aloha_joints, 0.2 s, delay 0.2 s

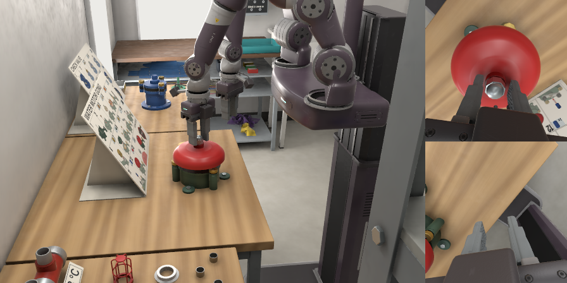R joints -16 6 47 120 -2 7 61, 285 -125 993, 0 0 -100, -69 -73 0, 34. L joints -18 24 34 97 0 25 145, 408 77 1001, 0 0 -100, 80 60 0, 37. Torso joints 829. Base. Camera 487 1242 1545, -9 -90 -43, -99 11 -1
[-0.312, 0.412, 0.590, 1.698, -0.004, 0.438, 2.531, 0.39, -0.281, 0.096, 0.816, 2.096, -0.031, 0.131, 1.070, 0.37, 0.829, 0.000, 0.000, 0.000]

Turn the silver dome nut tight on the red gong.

[-0.311, 0.411, 0.590, 1.698, -0.003, 0.440, 2.530, 0.00, -0.281, 0.096, 0.816, 2.095, -0.032, 0.131, 1.071, 0.37, 0.829, 0.000, 0.000, 0.000]
